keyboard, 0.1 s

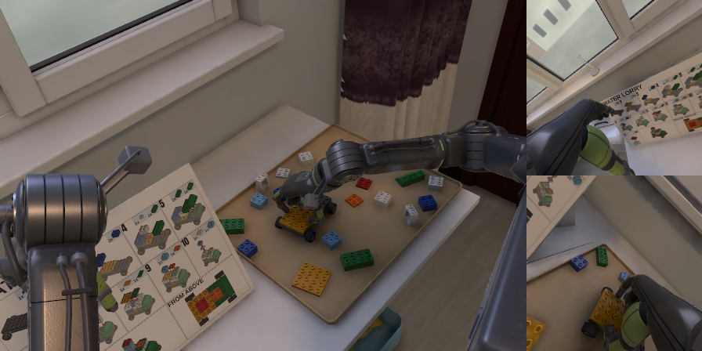R 7 790 716, 1 100 0, -83 1 55, 33, tips 14 14 112, 15 80 113, 6 45 63, -10 43 56, -22 42 51. L -277 469 339, 0 100 0, 84 0 -54, 96, tips 15 12 123, 21 -106 124, 4 -106 125, -13 -107 122, -28 -104 102. Base. Camera 835, -6 67 74, 100 9 0

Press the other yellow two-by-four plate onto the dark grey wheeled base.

R> r5 z4
